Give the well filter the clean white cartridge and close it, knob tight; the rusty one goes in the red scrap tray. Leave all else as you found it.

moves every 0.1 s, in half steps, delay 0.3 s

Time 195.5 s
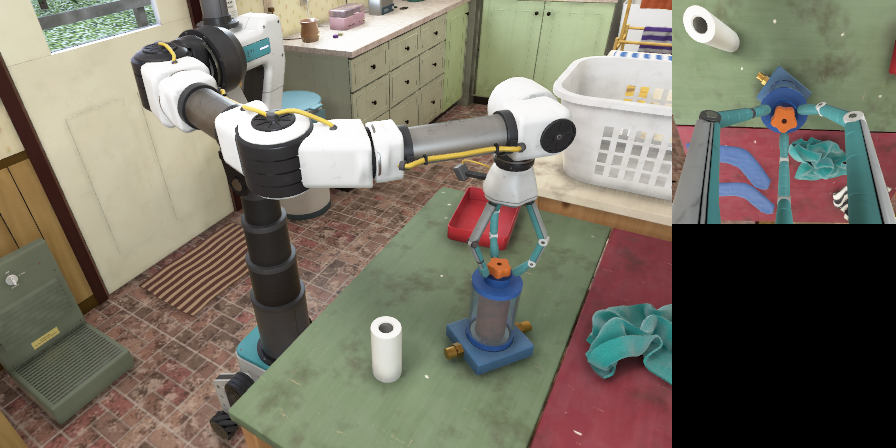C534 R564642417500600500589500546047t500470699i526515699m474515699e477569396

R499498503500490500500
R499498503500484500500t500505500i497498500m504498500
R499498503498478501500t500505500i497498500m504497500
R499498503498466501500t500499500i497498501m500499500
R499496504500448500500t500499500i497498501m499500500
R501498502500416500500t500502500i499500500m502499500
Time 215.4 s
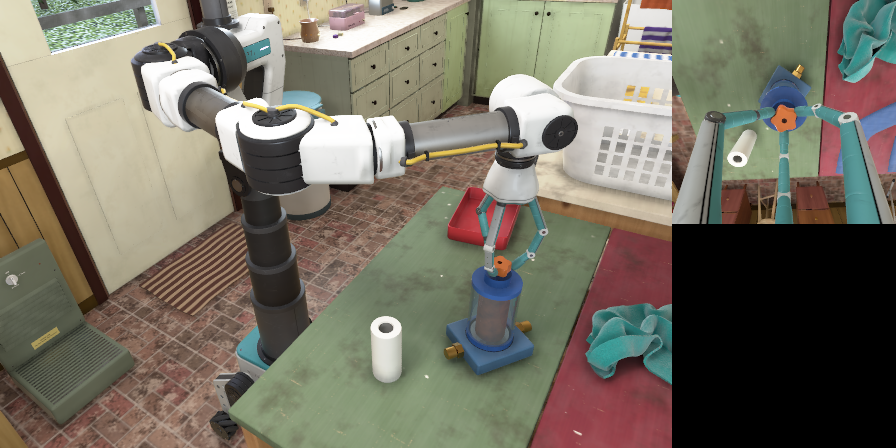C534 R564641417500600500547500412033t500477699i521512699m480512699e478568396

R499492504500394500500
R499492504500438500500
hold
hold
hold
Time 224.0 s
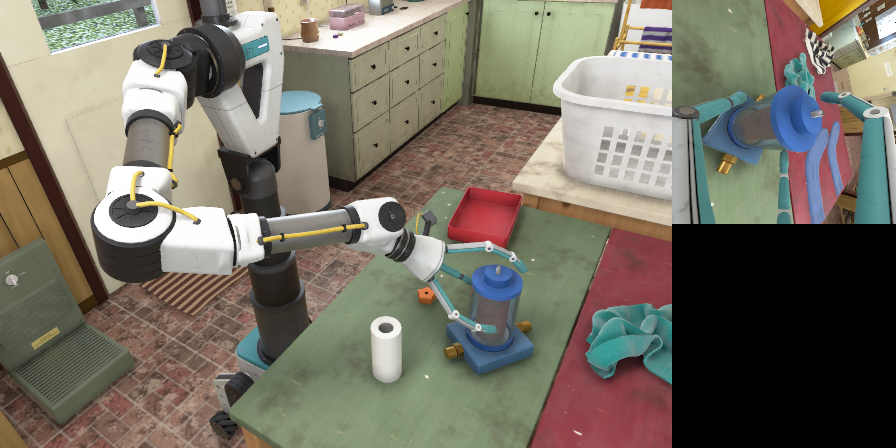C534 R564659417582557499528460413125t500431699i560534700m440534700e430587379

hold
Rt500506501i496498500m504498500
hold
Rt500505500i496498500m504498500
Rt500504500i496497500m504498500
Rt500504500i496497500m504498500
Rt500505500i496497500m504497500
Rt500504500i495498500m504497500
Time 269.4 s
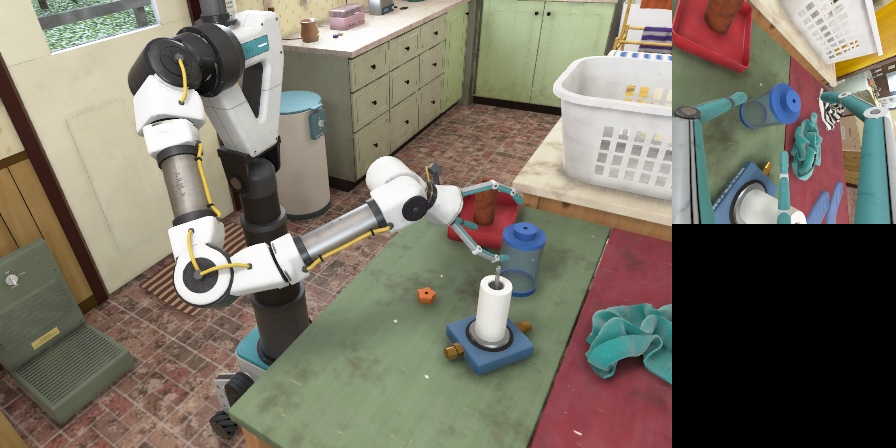C534 R577651457579557524552459425125t500431700i560534699m441534699e439628404

R557560522
R544546516
R527528511
hold
hold
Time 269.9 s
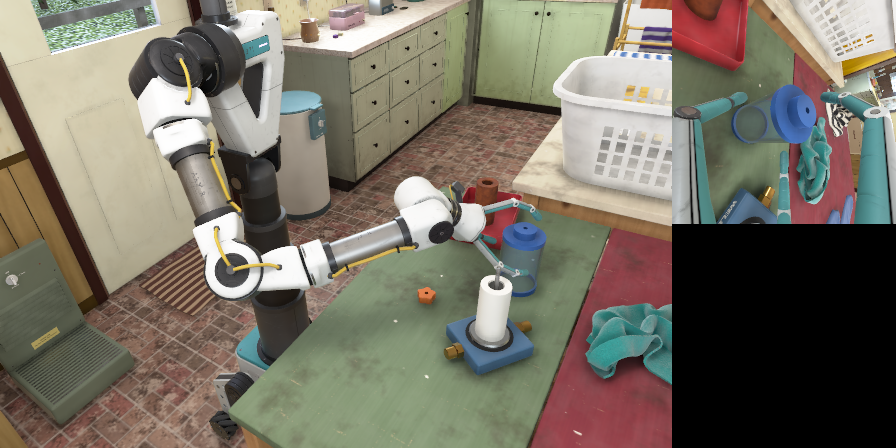C534 R590665462579557524553460425125t500431700i560534699m441534699e449632412

hold
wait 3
Rt500504500i495498500m505497500
hold
Rt500504500i495497500m505497500
Rt500504500i495497500m505497500
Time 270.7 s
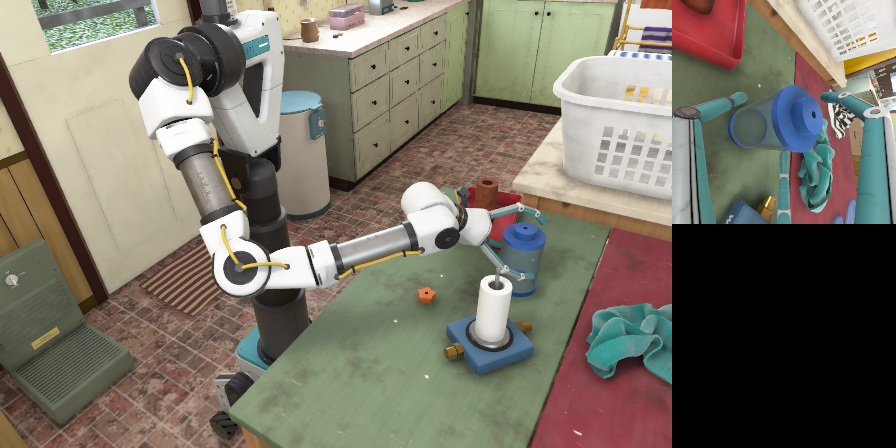C534 R592668462579557524552459425124t500431700i559534699m441534699e451633414

Rt500504500i495497500m505497500
Rt500504500i495497500m505497500
Rt500504500i495497500m505497500
Rt500505500i495497500m505497500
Rt500505500i496497500m505497500
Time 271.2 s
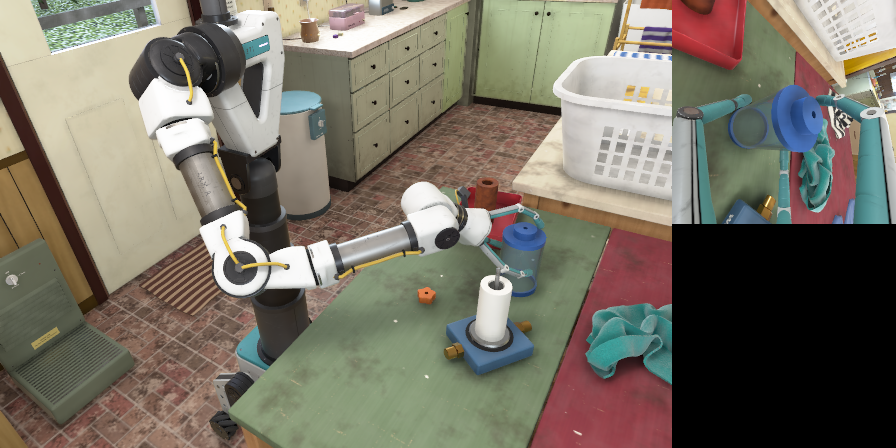C534 R592668462579557524552459425106t500439700i551529699m450529699e451633414

Rt500505500i496497500m500500501
Rt500505500i500501500m499500500
Rt500505500i493497500m508495500
Rt500515499i479488498m524486497
Rt500526496i465479493m536479493
Rt500529495i463479492m539477491
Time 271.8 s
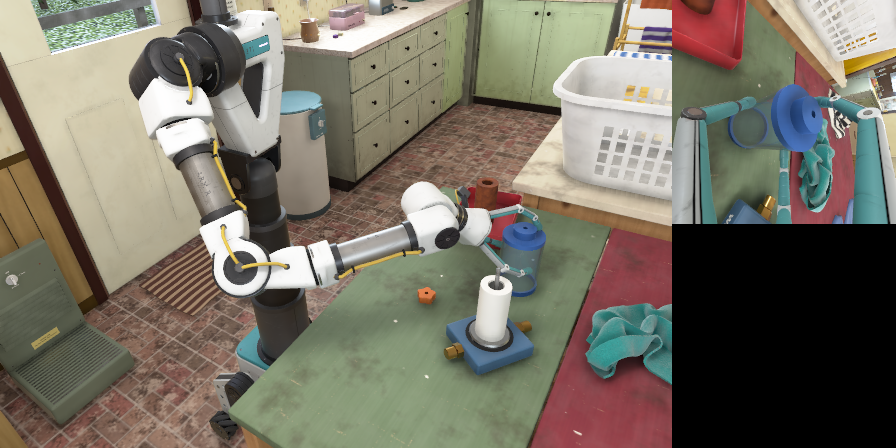C534 R592668462579557524552459425095t500446700i546527699m452527700e452633414

Ri465481493
Rt500527496m538475491
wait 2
R498472501e499498496
R497442497
R489406487500502500500
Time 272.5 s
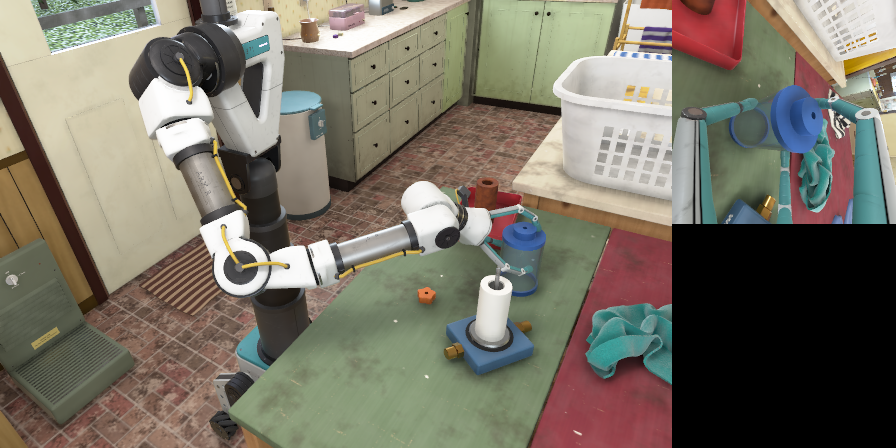C534 R592668462579557524552459425089t500449699i543525699m456528699e452632414

R482382475500504500500
R471374462500506500500
R466372453500506500500i468482494e487460452
R461376446500506500500
R461376446500506500500
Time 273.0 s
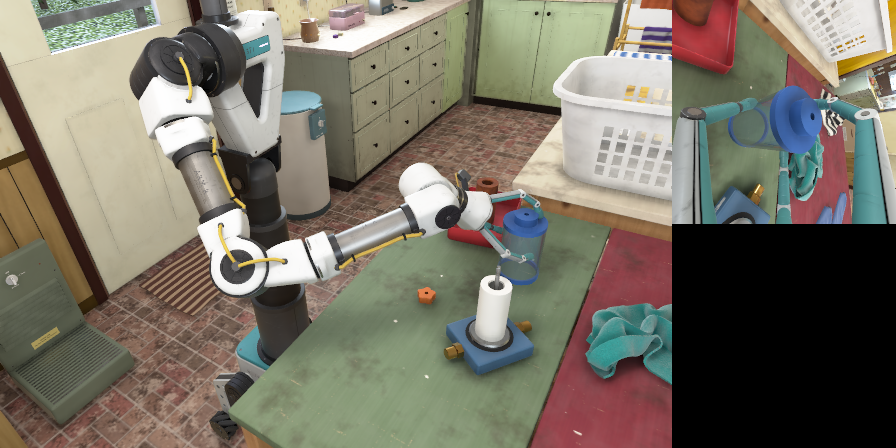C534 R591654459579557523552459425088t500448699i541524699m455526699e452630411

R463376443500506500500
R463376443500506500500
R459380438500506500500
R455388433499506498500e471452455
R446404422499508498500e457456456
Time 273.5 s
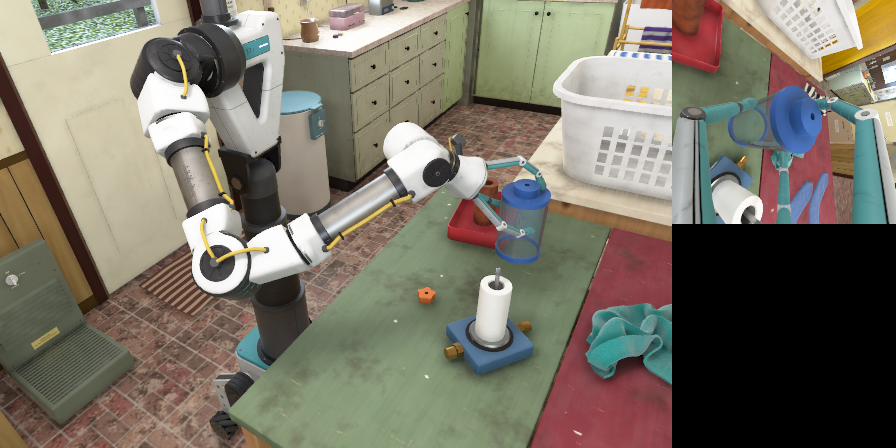C534 R584630448580557520548460422088t500448699i541525699m455526699e449621402

R440424411500508500500e438464459
R436452404
R436474404500506500500
R445492418
R457498435
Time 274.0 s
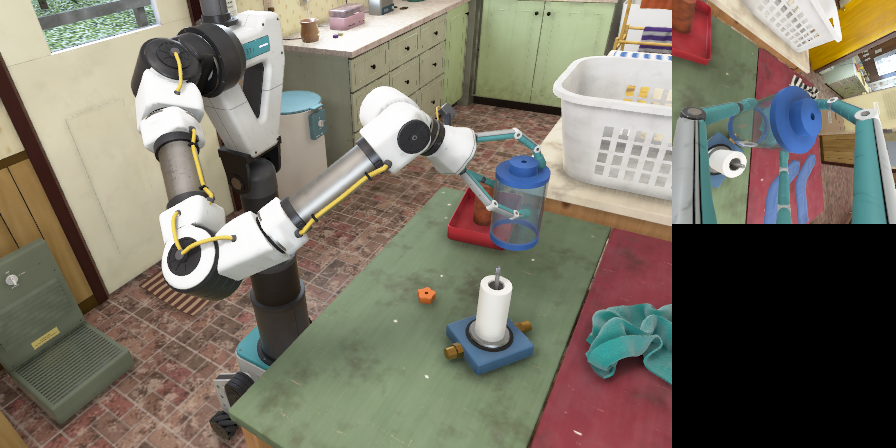C534 R574611432581557516544460420088t500448699i541525699m455526699e443611392

R473500461500502500500t499527497m538475491
hold
R495498498498502501500
hold
Rt499528496i470482494m539477491
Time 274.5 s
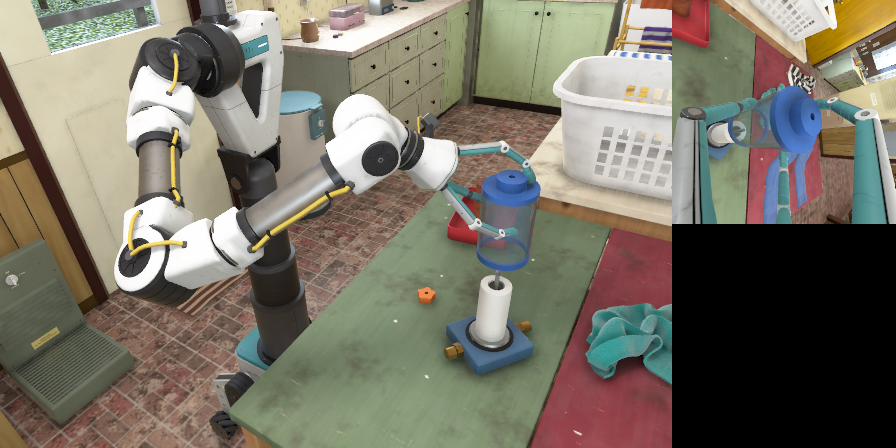C534 R565610417581557514542460419088t500448699i541524699m454525699e429608387

hold
hold
R501526504497498503500
R501558504496498506500
R501594504496498506500
R499612503497498503500
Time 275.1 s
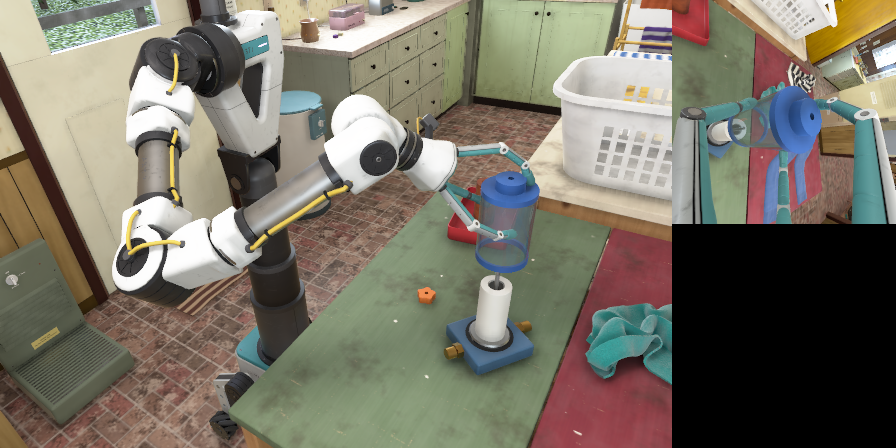C534 R565610417581557513542459419088t500448699i541524699m454525699e429607387

R497620503t499528496i471482494m540476490e462548524
R497620503
R498610505t499528496
R498592505t499528496
R499572503t499528496
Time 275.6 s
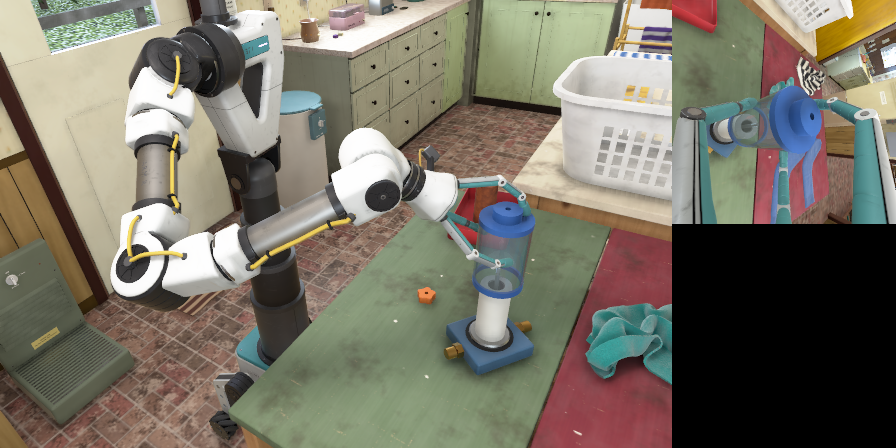C534 R565627417579560513544459420088t500448699i541524699m454525699e425612390

R499556503t499529497m540476490
R499546504t499529497i471482495
R499544504t499529496
R498542505t499529496i472483495
R497540503t499529496
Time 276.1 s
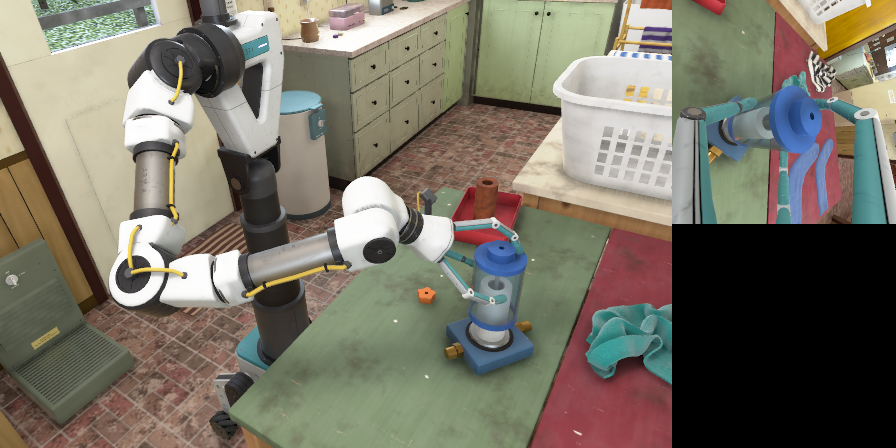C534 R565646417579560513544459420088t500448699i541524699m454525699e421619394

R499536503t499528496
Rt499527496m537473490
R499514504t499527497i469483495
Rt499527497
Rt499527497
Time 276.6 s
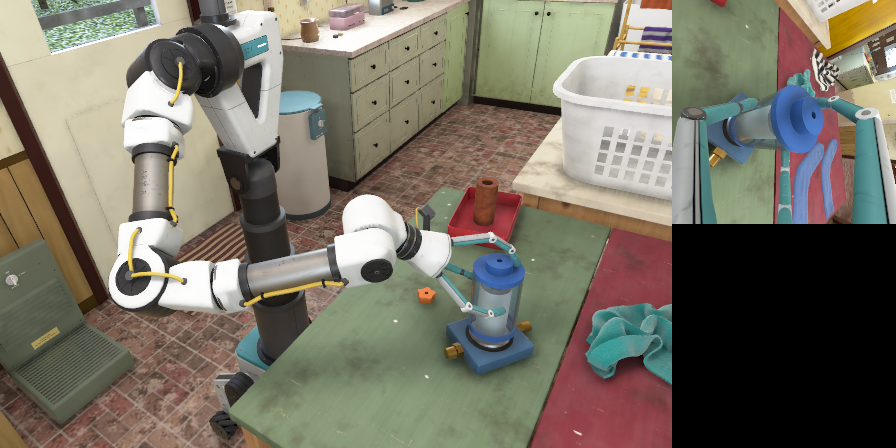C534 R565653417580559513544458420089t500449699i543524699m456528699e419621395

Rt499527497i469484495m536473491
Rt499527497
Rt499528497
Rt499528496i470484495m535474491
Rt499527496
R499508504501500502500t499527496m535473491
R499512504503500503500t499527496
R499520504t499527497
R499526504t499527497
R499532503t499527496
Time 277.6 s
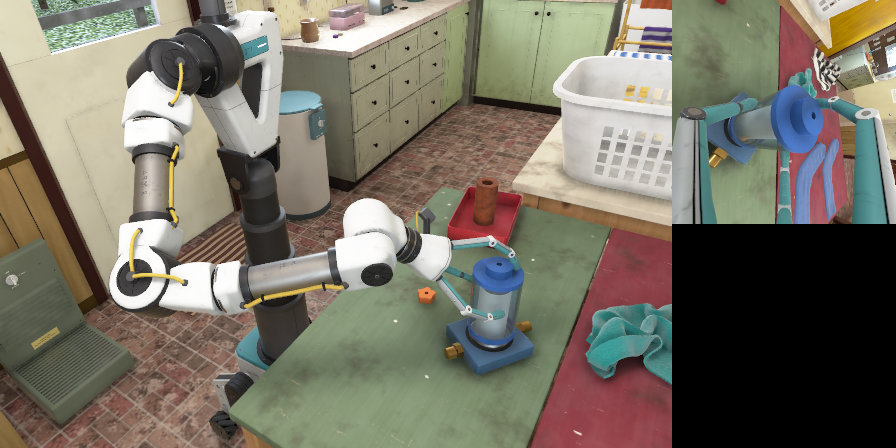C534 R565654417580559513544458420089t500449699i543525699m456527699e419622396

R499534503t499527496i471485495m534473491
R499530503t499527497
R499522504t499528497m535473491
Rt499527497m534473491
Rt499527497
